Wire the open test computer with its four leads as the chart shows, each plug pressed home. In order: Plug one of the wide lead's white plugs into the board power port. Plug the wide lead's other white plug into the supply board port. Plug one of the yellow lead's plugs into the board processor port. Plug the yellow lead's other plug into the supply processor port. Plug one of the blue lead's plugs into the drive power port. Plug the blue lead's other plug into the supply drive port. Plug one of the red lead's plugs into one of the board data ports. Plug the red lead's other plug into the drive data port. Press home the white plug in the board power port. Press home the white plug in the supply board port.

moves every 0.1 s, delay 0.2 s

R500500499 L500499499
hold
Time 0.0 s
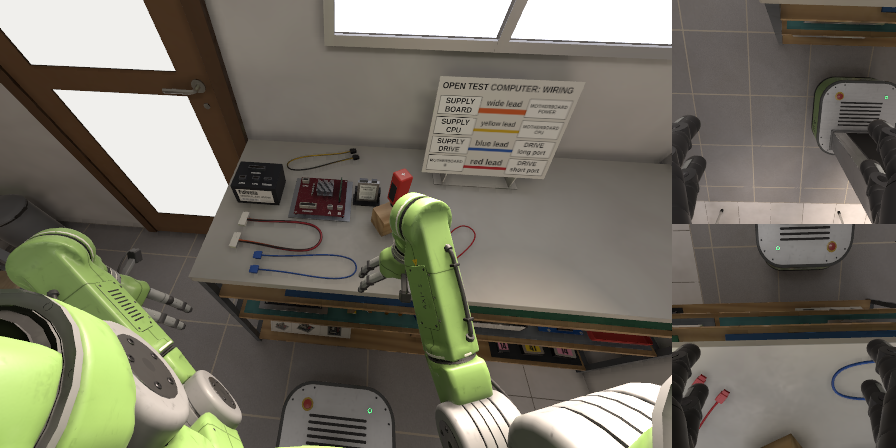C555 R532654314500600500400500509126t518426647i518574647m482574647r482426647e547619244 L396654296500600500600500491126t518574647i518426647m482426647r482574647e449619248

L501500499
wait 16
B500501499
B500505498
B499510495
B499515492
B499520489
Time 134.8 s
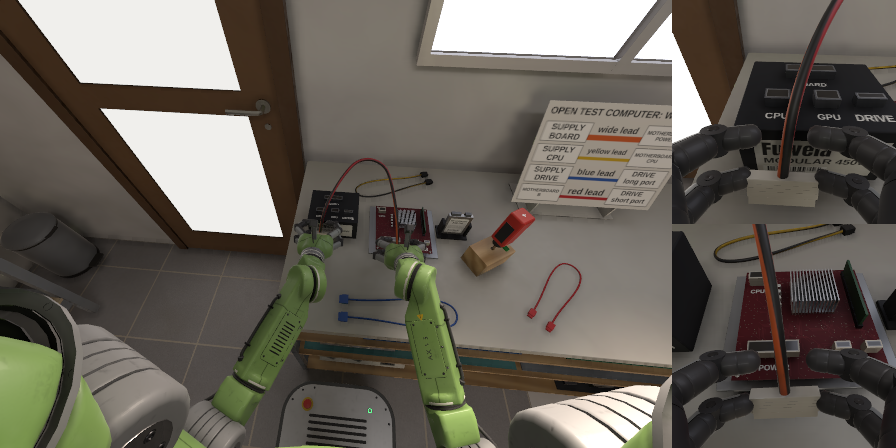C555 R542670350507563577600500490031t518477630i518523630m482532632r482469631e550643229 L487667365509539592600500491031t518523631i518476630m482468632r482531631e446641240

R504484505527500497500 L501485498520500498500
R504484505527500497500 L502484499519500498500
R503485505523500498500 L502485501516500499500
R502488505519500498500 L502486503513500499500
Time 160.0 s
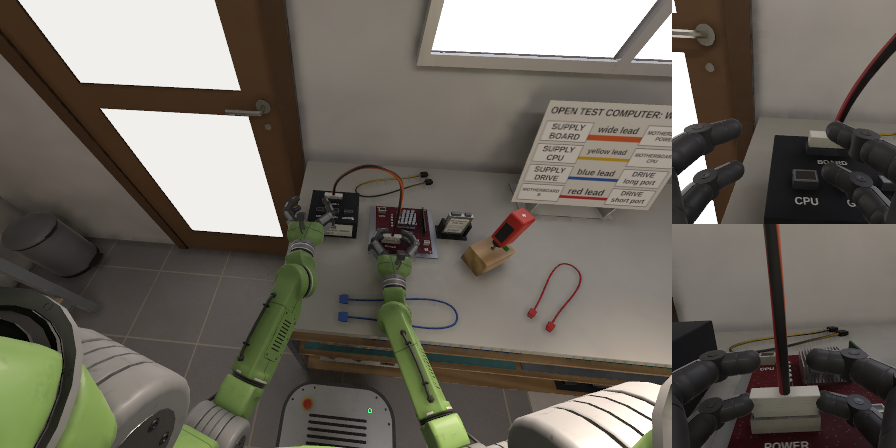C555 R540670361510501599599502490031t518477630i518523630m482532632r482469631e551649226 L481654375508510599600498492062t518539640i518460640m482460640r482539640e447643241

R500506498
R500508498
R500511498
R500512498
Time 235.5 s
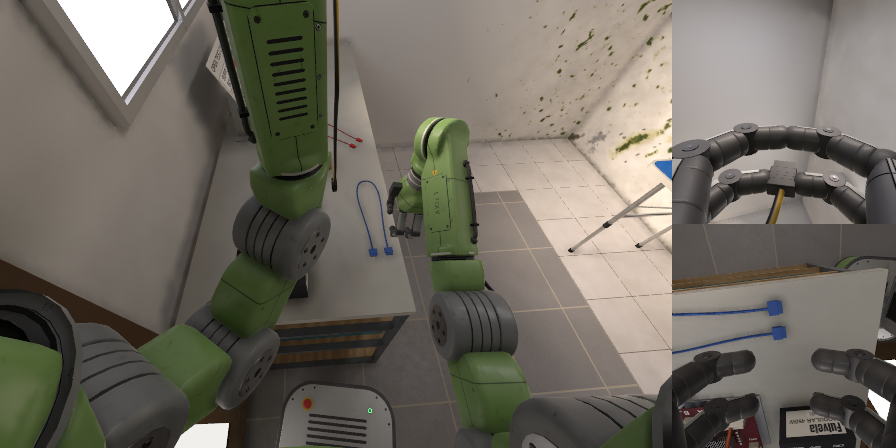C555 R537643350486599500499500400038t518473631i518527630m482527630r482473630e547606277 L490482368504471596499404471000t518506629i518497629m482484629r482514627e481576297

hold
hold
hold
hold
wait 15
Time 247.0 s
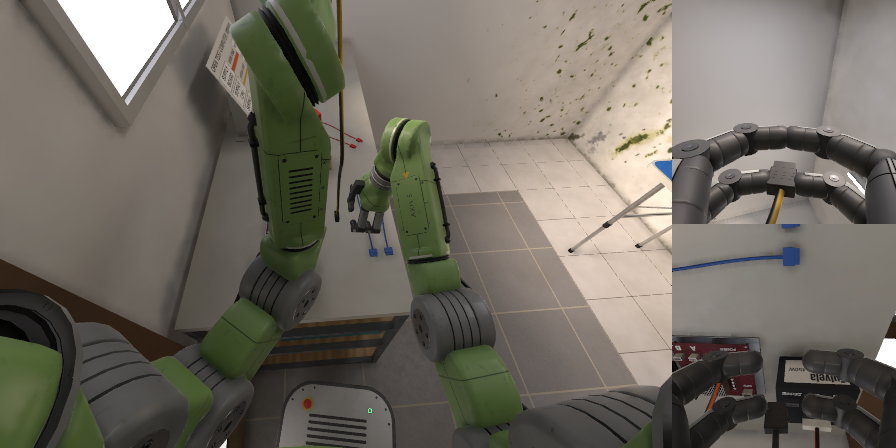C555 R510641351472596504508507401025t518479629i518520629m482520629r482480629e541609278 L492510368504471596499404471000t518506629i518497629m482484629r482514627e477602289

R489499500t500499501
R494499500
R497499499
hold
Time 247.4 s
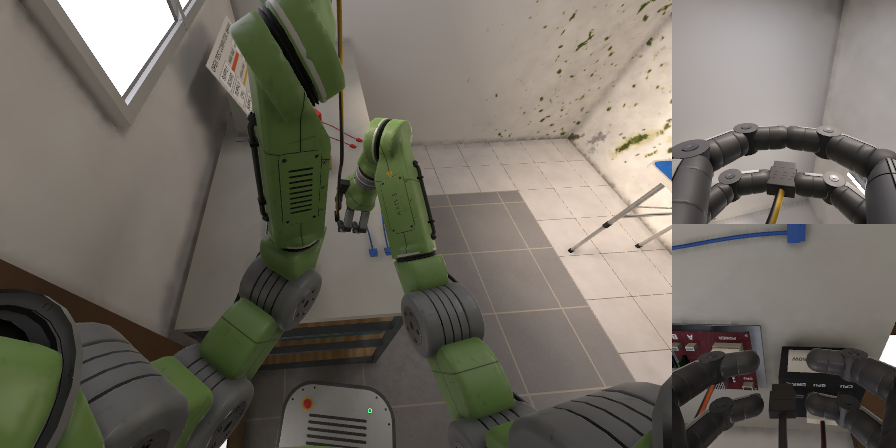C555 R504641352472596504508507401031t518476630i518524630m482523630r482476630e538610280 L492510368504471596499404471000t518506629i518497629m482484629r482514627e477602289

hold
R500499499
hold
hold
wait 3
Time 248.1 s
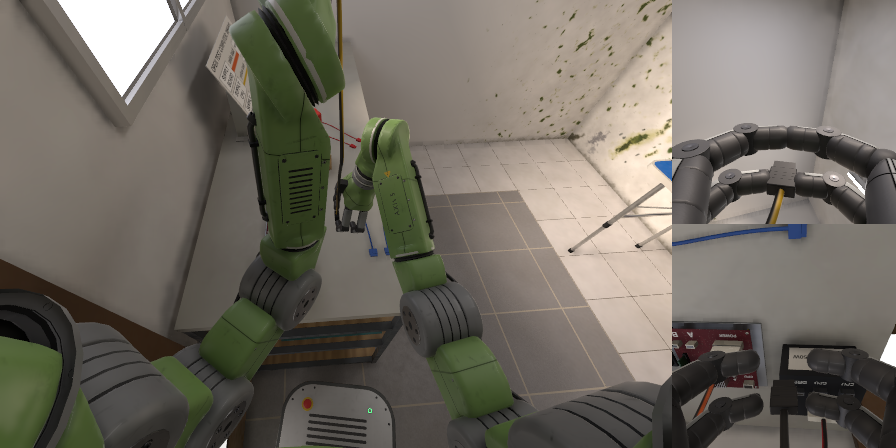C555 R503641353472596504508507401032t518476631i518524630m482524630r482476630e538610280 L492510368504471596499404471000t518506629i518497629m482484629r482514627e477602289

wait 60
Rt500504500i500498500m500497500r500502500
R499499500t500506500i500495500m500495500r500505500
hold
Rt500503500i500495500m500495500r500505500
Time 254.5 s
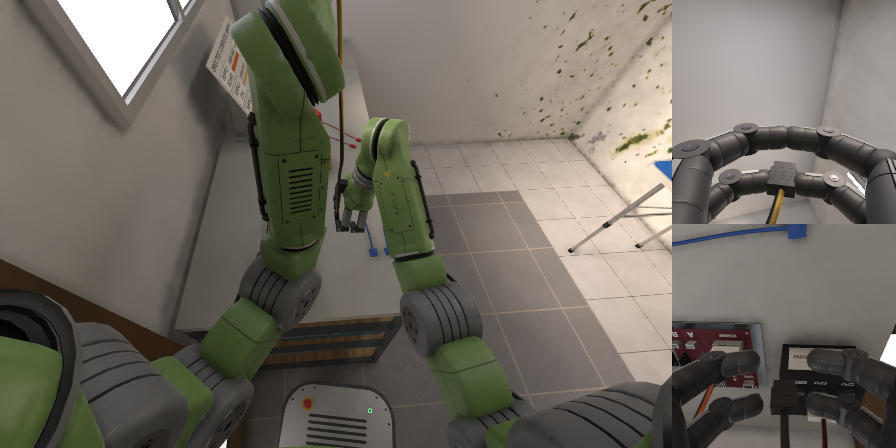C555 R503641353472596504508507401030t518477631i518524630m482523630r482476630e538610280 L492510368504471596499404471000t518506629i518497629m482484629r482514627e477602289

Rt500502500i500495500m500495500r500505500
Rt500502500i500496500m500495500r500505500
Rt500503500i500495500m500500501r500500501
Rt500503500i500495501m500501500r500499500
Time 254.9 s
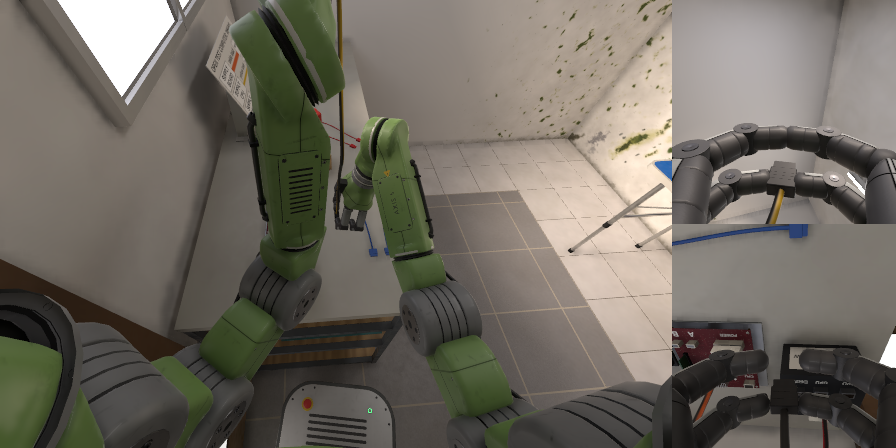C555 R503641353472596504508507401019t518483631i518518630m482517631r482482630e537610280 L492510368504471596499404471000t518506629i518497629m482484629r482514627e477602289

Rt500503500i500495500
Rt500504500i500495500m500500499
Ri500495500
Rt500503500i500495500
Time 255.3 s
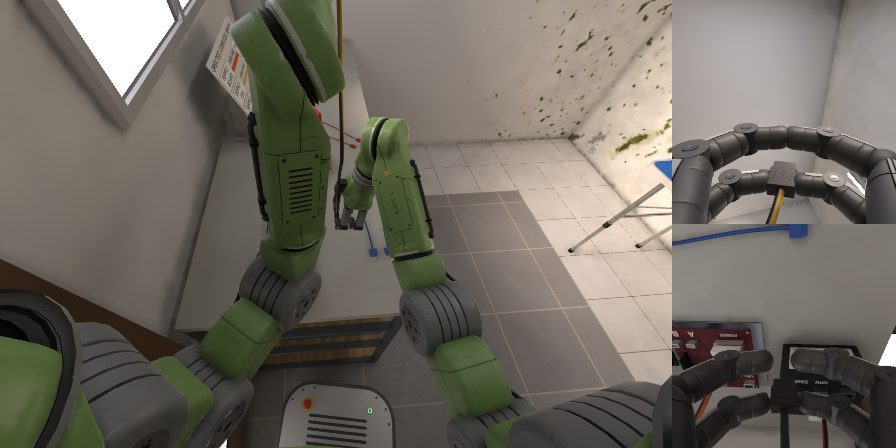C555 R503641353472596504508507401010t518486631i518512631m482518631r482482631e537610280 L492510368504471596499404471000t518506629i518497629m482484629r482514627e477602289

Rt500503500i500495500
Rt500503500
Rt500503500
Rt500503500
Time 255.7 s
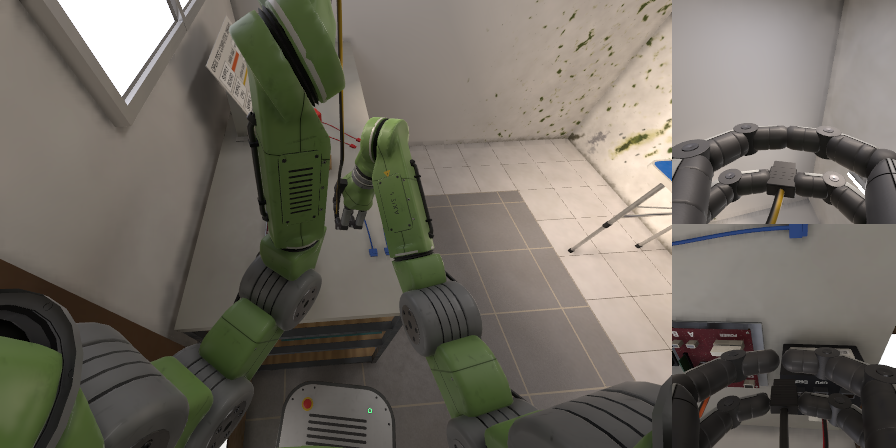C555 R503641353472596504508507401000t518490631i518506631m482518631r482482631e537610280 L492510368504471596499404471000t518506629i518497629m482484629r482514627e477602289

Rt500504500
Rt500499499i500498499m500499499r500502499
Rt500504496i500491494m500491496r500509496
Rt500510491i500481486m500481489r500519489
Rt500517487i500474478m500474482r500527482
Rt500518486i500474477m500473480r500527480
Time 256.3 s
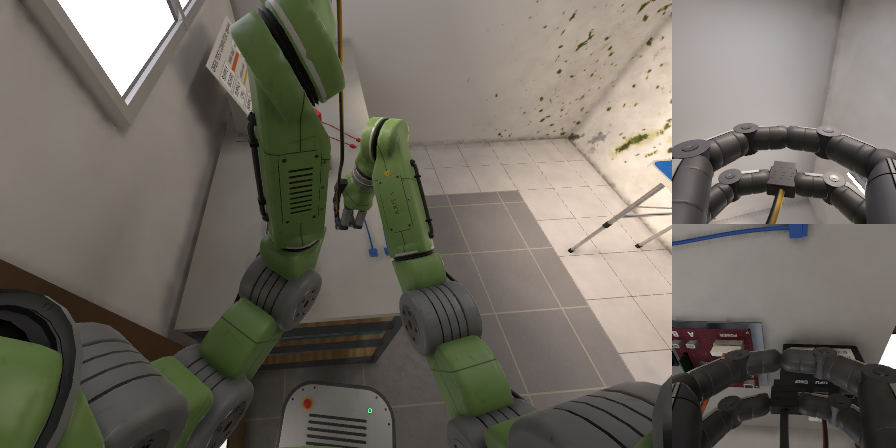C555 R503641353472596504508507401000t518492630i518505631m482517630r482483630e537610280 L492510368504471596499404471000t518506629i518497629m482484629r482514627e477602289

hold
Rt500517487m500473481
Rr500527481
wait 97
L495503499498500500500
L489508500495500500500
L479516501490499500500
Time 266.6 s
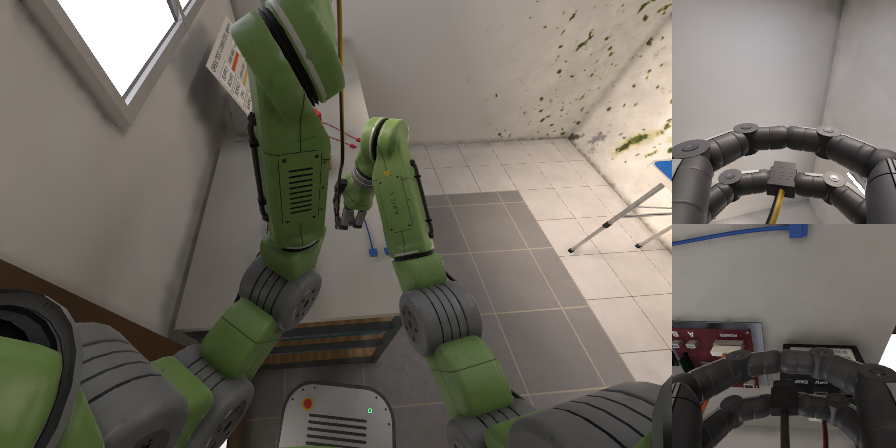C555 R503641353472596504508507401000t518493629i518503629m482516629r482484629e537610280 L492510368505471596499404471000t518506629i518497629m482484629r482514627e477602289

L470523502487498500500
R500499498 L465529503484497500500
R500499497 L463532503482497500500
R500499494499500500500 L464534503480497500500
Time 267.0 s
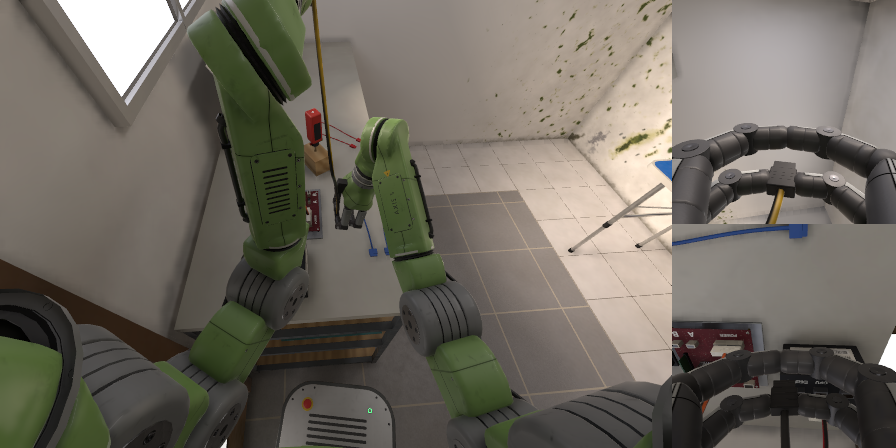C555 R503641353472596504508507401000t518493629i518503629m482516629r482484629e537610280 L482518369503485599499401485000t518506629i518497629m482484629r482514627e472602289

R500498492 L465535503480496500500
R501498490499499500500 L466537503480495500500e482494503
R501498489 L467537503480495500500e484496506
R500498486499500500500 L468536503481494500500e484496507
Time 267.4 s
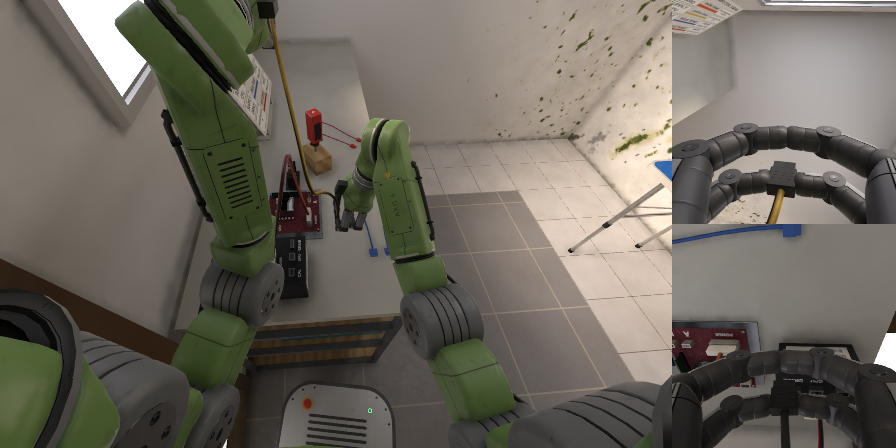C555 R503641351472596503508506401000t518493629i518503629m482516629r482484629e538610279 L467533371498511599499401511000t518506629i518497629m482484629r482514627e464600289

R499498483498500500500e501500495 L468537503481494500500e485496507
R499498481498500500500 L468537503480494499500
R498499481498500501500 L468537503480494499500e485494505
R497499480497500501500e501502494 L470538503480494498500e486493505
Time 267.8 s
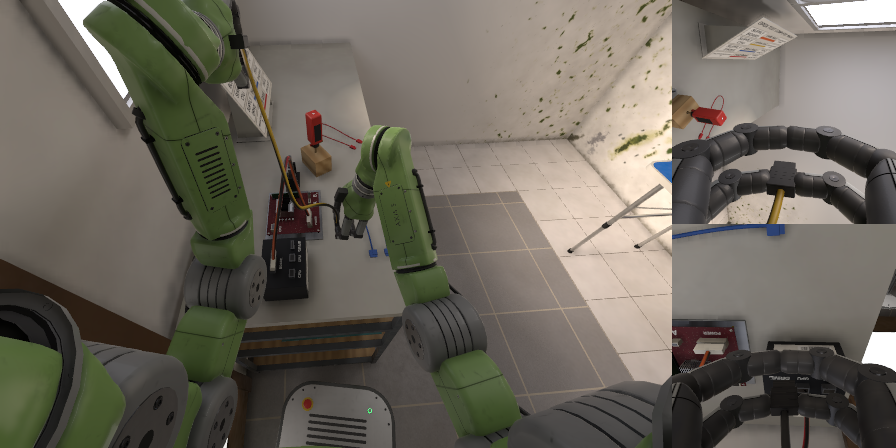C555 R502641345472596502509504400000t518493629i518503629m482516629r482484629e538611276 L454551373491537592497407537000t518506629i518497629m482484629r482514627e457601291

R497499479 L473540503479495498500
R497500479498500500500 L478541502479496497500
R496500478498500501500 L483542501478498496500
R493500477 L490543500478500494500
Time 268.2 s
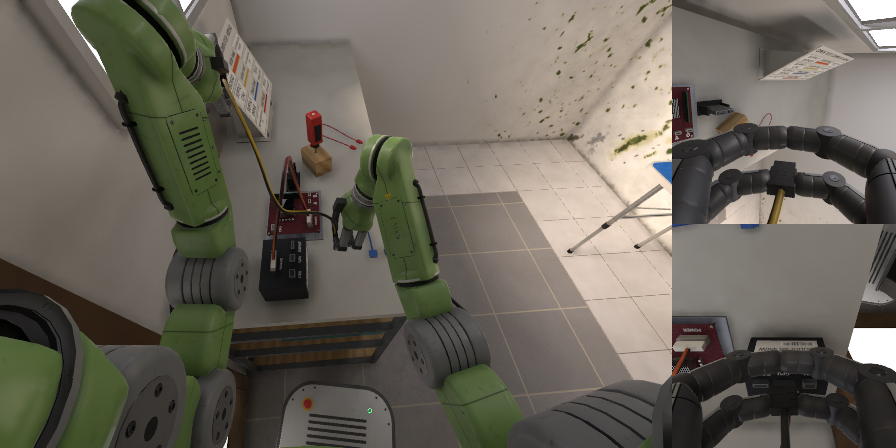C555 R501642337471596499509502400000t518493629i518503629m482516629r482484629e539613271 L442569374487562577491422561000t518506629i518497629m482484629r482514627e451599292

R491501476499500501500 L495544500478501492500
R489504475 L499544499479502491500
R487505476499501501500 L502544499480504490500
R485506478 L503545499481505489500
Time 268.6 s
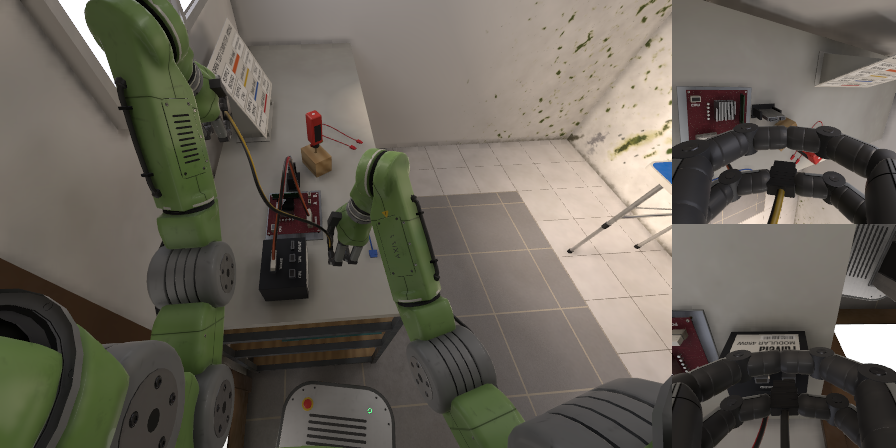C555 R498642328470595498508501400000t518493629i518503629m482516629r482484629e540615264 L438588374493584554485445582000t518506629i518497629m482484629r482514627e447596292

R484506480 L504546499481506489500
R482506484 L505547498482506488500
R481506488500500501500 L506547498484506488500e492500507
R481506493 L506549498486506489500e493503507
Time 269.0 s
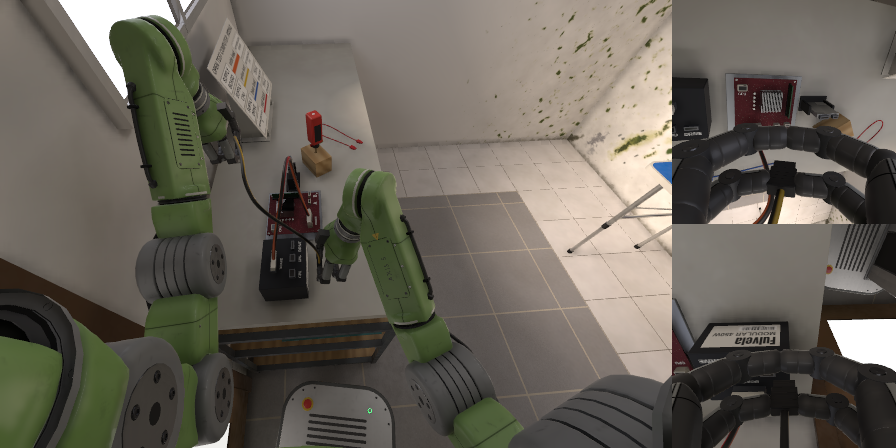C555 R492645319469595498507500400000t518493629i518503629m482516629r482484629e539619258 L439607374510595529486473595000t518506629i518497629m482484629r482514627e443593294

R482506496 L506551498487506490500
R483506498e495500503 L507553498489505491500
R484505498e495497501 L508553499492504493500
R485505498 L509553499496502495500
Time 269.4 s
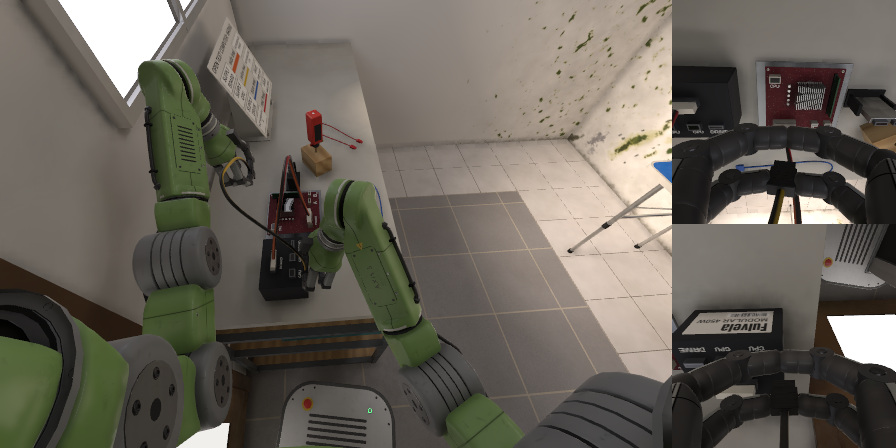C555 R484647317469595498507500400000t518493629i518503629m482516629r482484629e537622258 L442628373527596507491495599000t518506629i518497629m482484629r482514627e440594297

R486505499 L511553499
R486504500 L511549499
R487505500 L512545499501499501500
R490503500 L510537499
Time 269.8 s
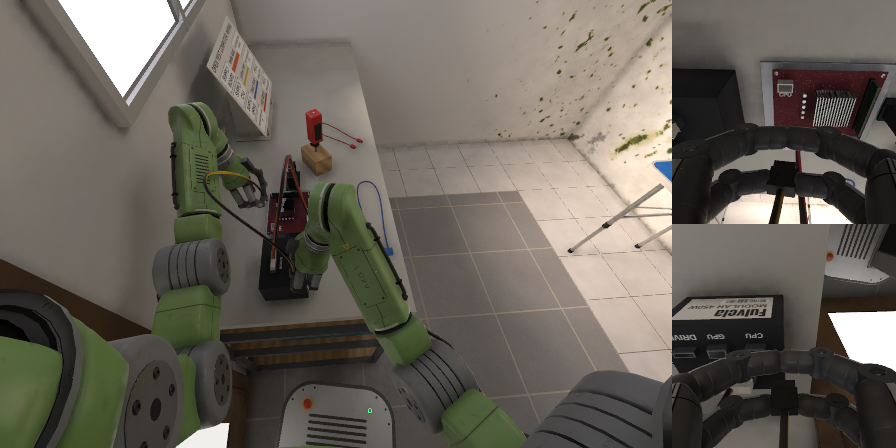C555 R478649317469595498507500400000t518493629i518503629m482516629r482484629e535621259 L445647373533595500494502600000t518506629i518497629m482484629r482514627e440606299

R493502500 L508529499502500501500
R495501500 L506518499502500501500
R497501499 L504511499
R499500499 L502504499
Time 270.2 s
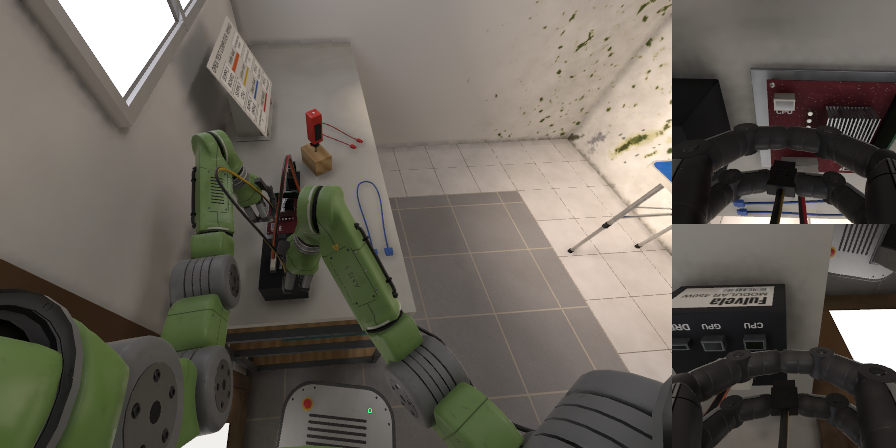C555 R473651318469595498507500400000t518493629i518503629m482516629r482484629e533622261 L449664373532595501494501600000t518506629i518497629m482484629r482514627e442616297

hold
hold
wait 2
L501499499
R502499498 L502499499
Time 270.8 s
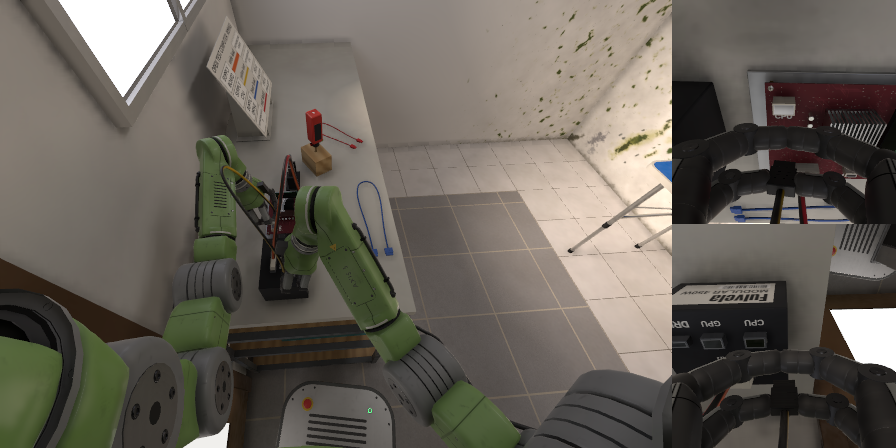C555 R472651318469595498507500400000t518493629i518503629m482516629r482484629e532623261 L450666373531595502493500600000t518506629i518497629m482484629r482514627e442618296

hold
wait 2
L499501499498500502500
L497505499496500505500t500483487
L496508499495501507500
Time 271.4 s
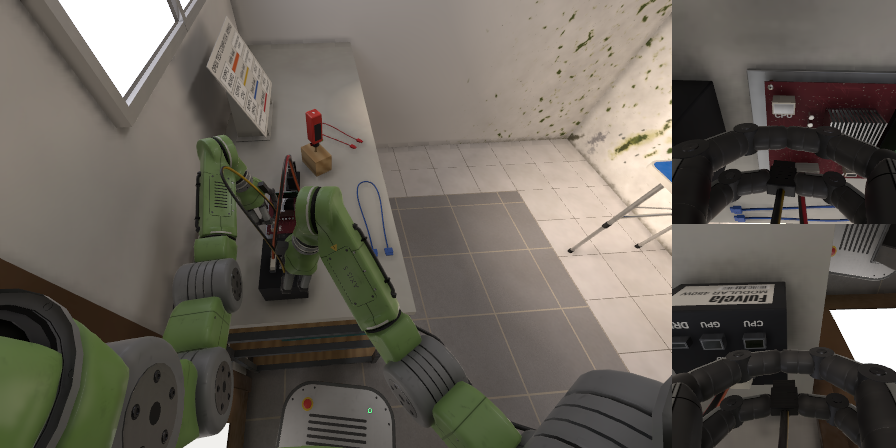C555 R472651318469595498507500400000t518493629i518503629m482516629r482484629e532623261 L450666373531595502493500600000t518506629i518497629m482484630r482514627e443618296

L495511498495501508500
L494513498495501508500
L493514498495501507500
L494513499
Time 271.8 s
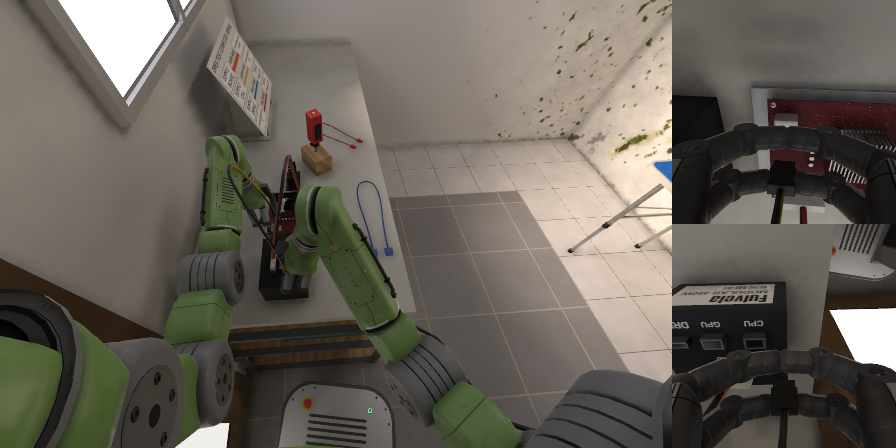C555 R472651318469595498507500400000t518493629i518503629m482516629r482484629e532623261 L448671372522597495494507600000t518506629i518497629m482484630r482514628e444616299

L495512498499500502500
L498509498
L499505499
L501503499500500500500r500474483
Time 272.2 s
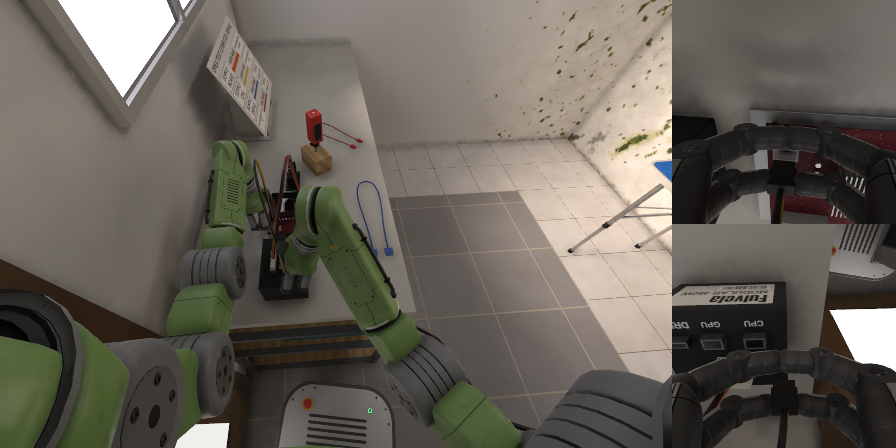C555 R472651318469595498507500400000t518493629i518503629m482516629r482484630e532623261 L445676372517598491494510599000t518506629i518497629m482484630r482514628e444616301

L501502499
L501502499
L500501499
L499502498
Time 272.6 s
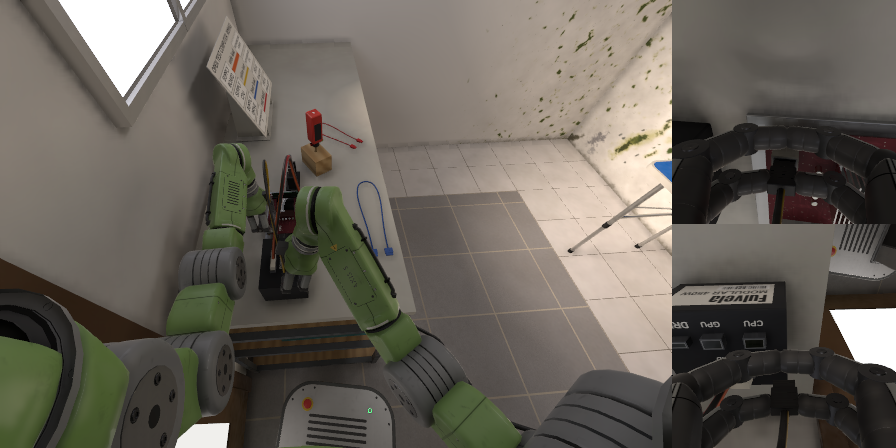C555 R472651318469595498507500400000t518493629i518503629m482516629r482484630e532623261 L445678372517598490494511599000t518506629i518497629m482484630r482514628e444616301

hold
L498502498
hold
hold
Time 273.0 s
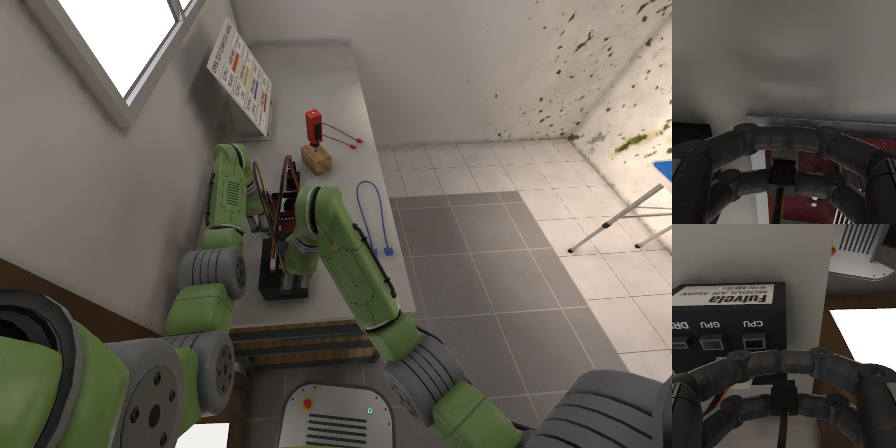C555 R472651318469595498507500400000t518493629i518503629m482516629r482484630e532623261 L445678373517598491494510599000t518506629i518497629m482483630r482514628e443617302

L499502498
L499503498
L500504499
L500506498
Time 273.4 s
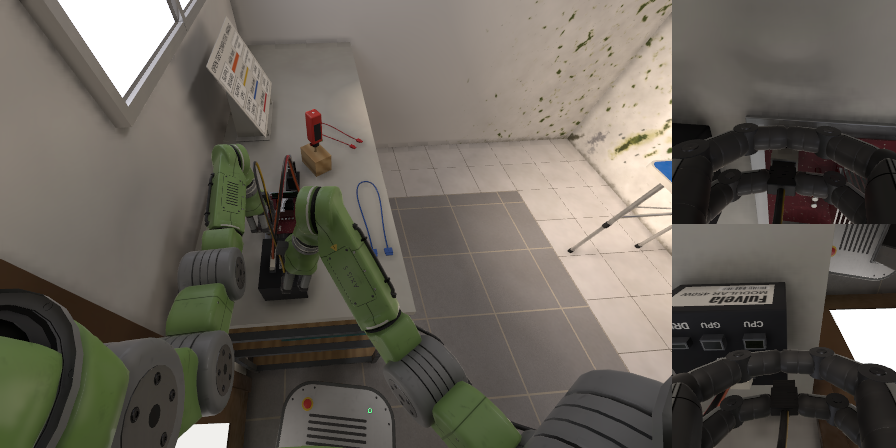C555 R472651318469595498507500400000t518493629i518503629m482516629r482484630e532623261 L444678372517598491494510599000t518506629i518497629m482483630r482514628e443617301

L500508498
L500510498
L500511498
L500511498
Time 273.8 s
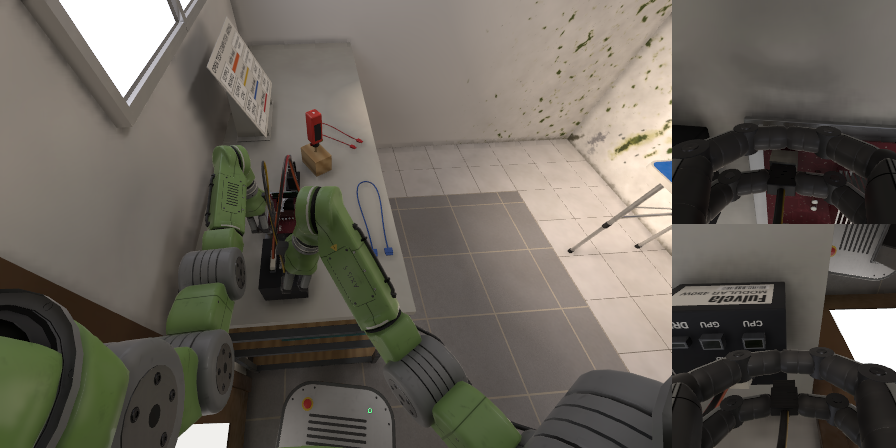C555 R472651318469595498507500400000t518493629i518503629m482516629r482484630e532623262 L444680373517598491494510599000t518506629i518497629m482483630r482515628e443617302

L500512497
L500512497r500475485
hold
Lm500530481
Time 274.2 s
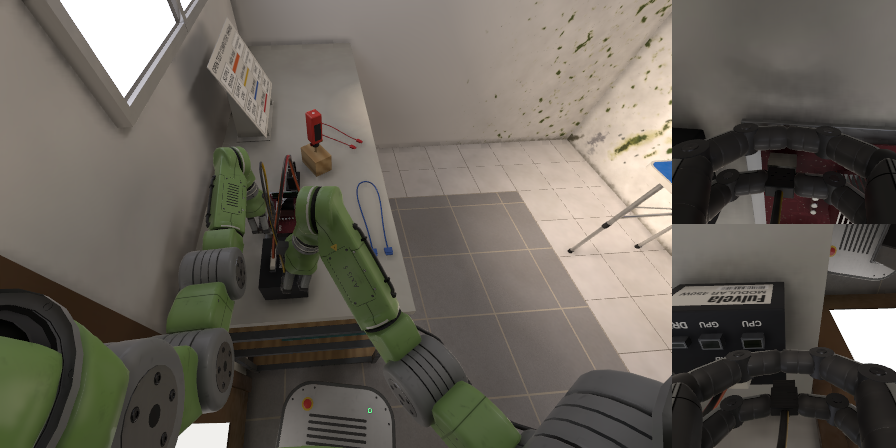C555 R472651318469595498507500400000t518493629i518503629m482516629r482484630e532623262 L444681374518598492494509599000t518506629i518497629m482482629r482514626e443618303

hold
R500500501
R500503503
R501507507500500502500
R501511510500499503500
R501513511
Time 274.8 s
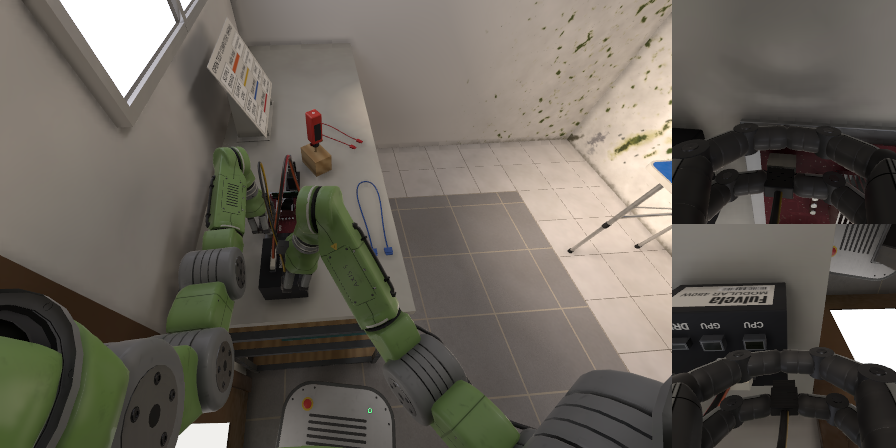C555 R472652319468595498507500400000t518493629i518503629m482516629r482484630e532623263 L444681374518598492495509599000t518506629i518497629m482482629r482514626e443618303

R501514512500499502500
R502514512
R502512510501500502500
R501511508
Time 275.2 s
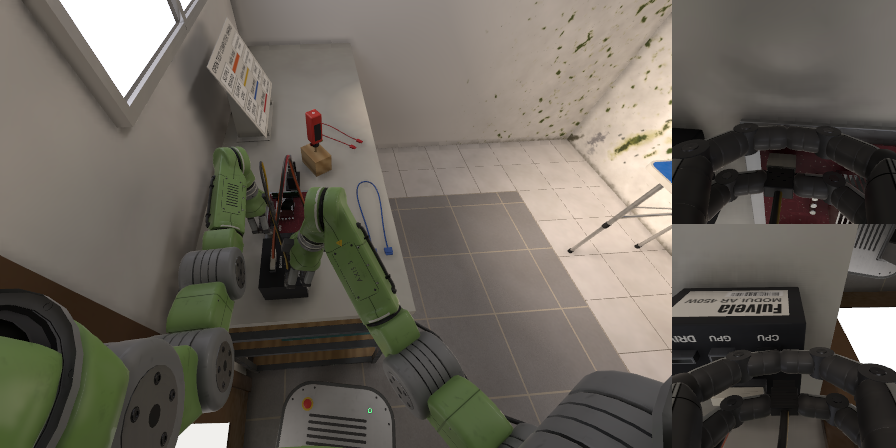C555 R473657324465594497509500400000t518493629i518503629m482516629r482484629e532625264 L444681374518598492494509599000t518506629i518497629m482482629r482514626e443618303

R501509505
R500506502500500500500
R500505500
R500503500
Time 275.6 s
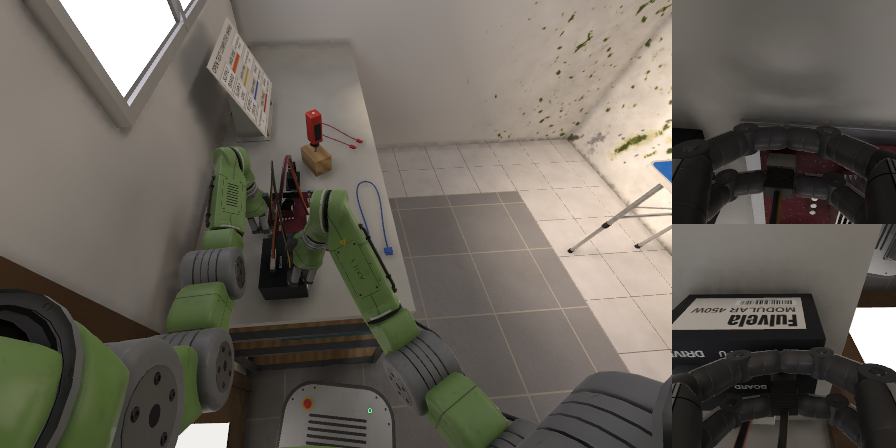C555 R473661326464593498509501400000t518493629i518503629m482516629r482484629e532627265 L444681374518598492494509599000t518506629i518497629m482482629r482514626e443618303

R500503500
R500503500
hold
R501502500
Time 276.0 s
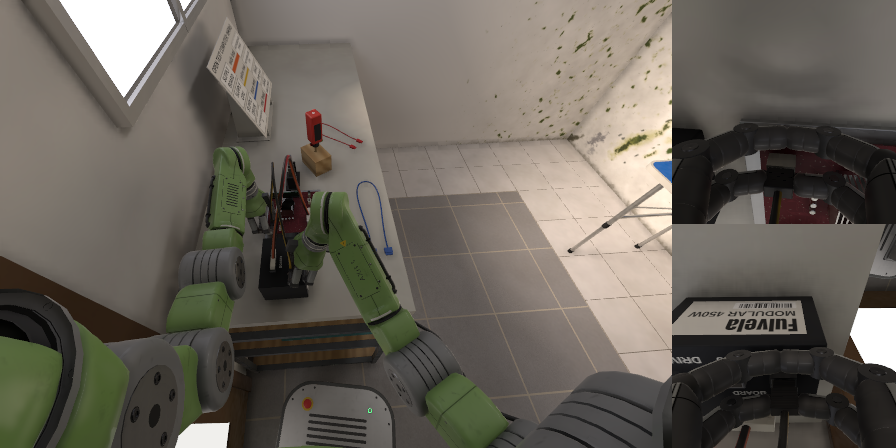C555 R473663326464593497509501400000t518493629i518503629m482516629r482484629e533628265 L444681374518598492494509599000t518506629i518497629m482482629r482514626e443617303

R502502500
hold
R503502500
hold
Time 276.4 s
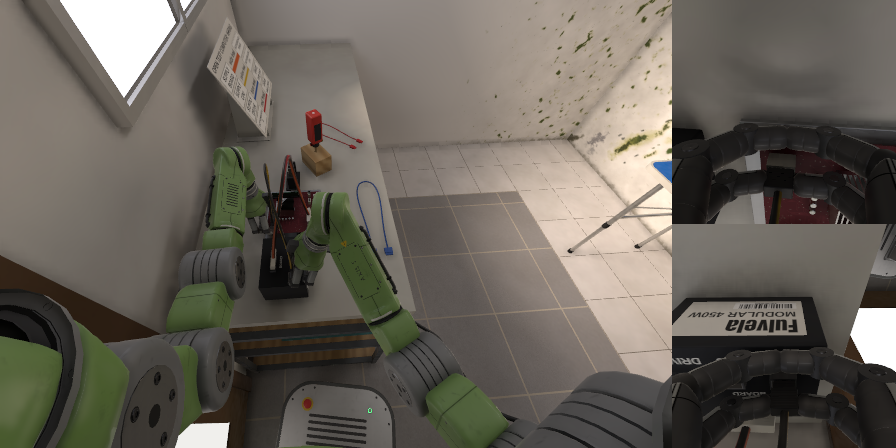C555 R473663326464593498509501400000t518493629i518503629m482516629r482484629e533628265 L445681374518598492494509599000t518506629i518497629m482482629r482514626e443618303

R501504500m500473481
R500505500
R500507500
R500509500
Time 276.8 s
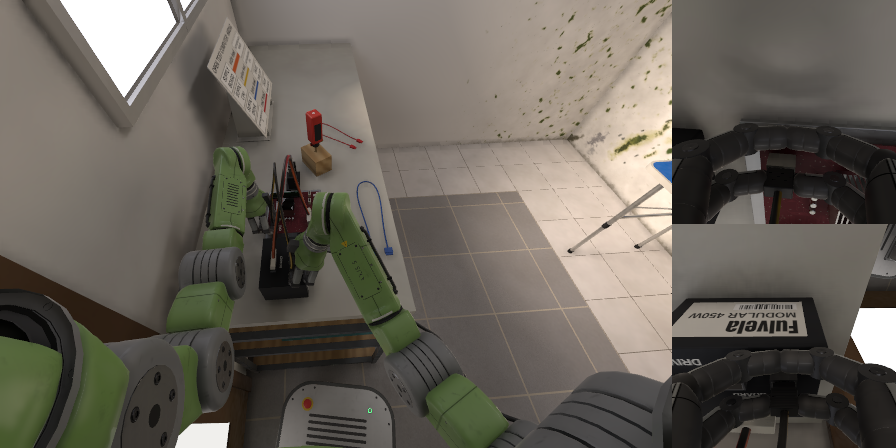C555 R474663327464593498509501400000t518493629i518503629m482516629r482484629e533628265 L445681374518598492494509599000t518506629i518497629m482482629r482514626e443618303

R500511500
R500512500
R501512500
R501512499
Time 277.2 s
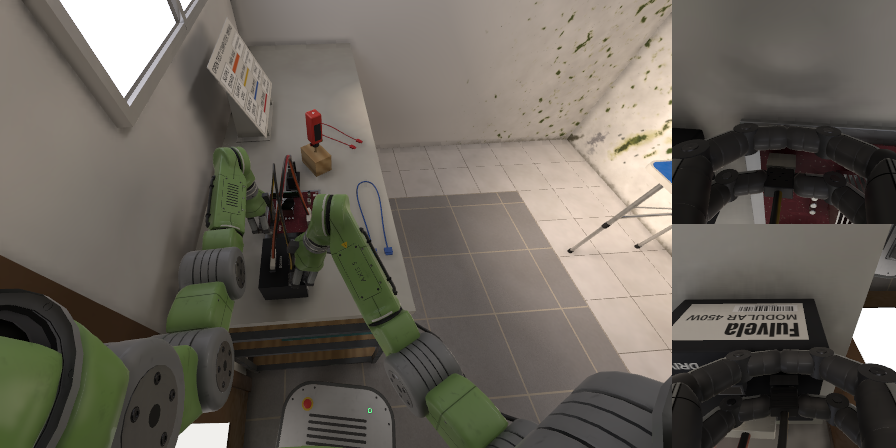C555 R473665327463593498509501400000t518493629i518503629m482516629r482484629e533629265 L444681374518598492494509599000t518506629i518497629m482482629r482514626e443618303

hold
R502512500
hold
hold
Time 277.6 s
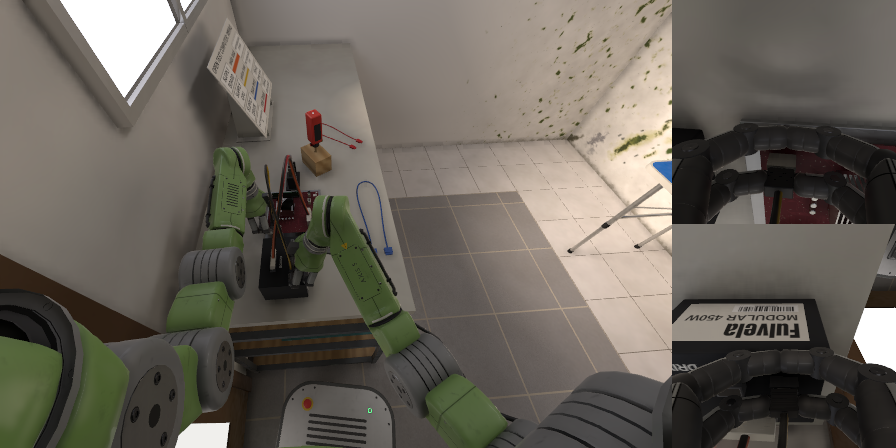C555 R473665327463593498509502400000t518493629i518503629m482516629r482484629e533629265 L444681374518598492494509599000t518506629i518497629m482482629r482514626e443618303

hold
hold
R501506499t500514489i500478481m500475484r500525484 L501505497t500485489i500523481m500528484r500477488
R501500499t500502495i500494492m500487493r500513493 L501500497t500497496i500509492m500517493r500488496
R501499499t500487500i500514500m500503500r500497500 L501499497t500511502i500489500m500502500r500501502
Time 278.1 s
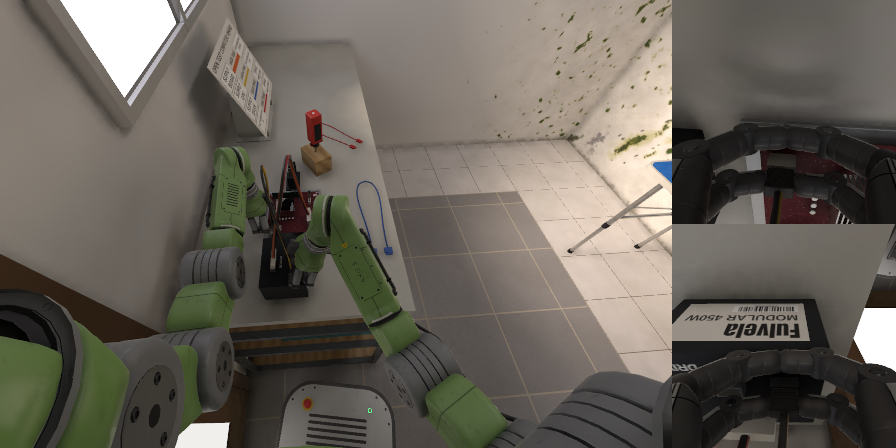C555 R473665327463593498509502400000t518493629i518503629m482516629r482484629e533629265 L444681374518598492494509599000t518506629i518497629m482482629r482514626e443618304

Rt500482503i500522502m500509502r500491502 Lt500515502i500482501m500496501r500507503
Rm500510502r500489502 Lm500496501r500508503
R501498499 L501499498t500506500m500496501r500508503
R504494499t500495501m500503500r500497500 L498493498r500503501
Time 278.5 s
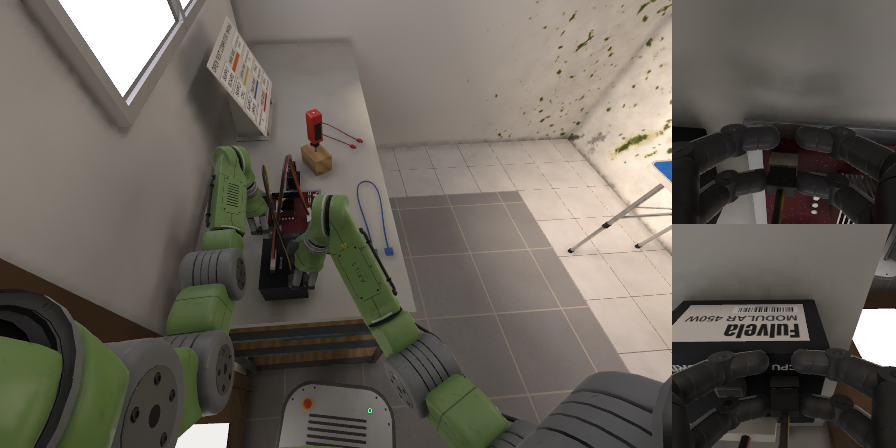C555 R474664326464593497509500400021t518480630i518517630m482521630r482479630e533628263 L445680372517598491494510599017t518518631i518485630m482481630r482518629e444617301

R510487499t500497501e501499501 L493486497m500499500e497490500
R521476498t500500499m500499500r500501500 L486473497m500501500r500499500
R532469499500501500500 L481461496
R544469500500500500500 L478451497500499500500
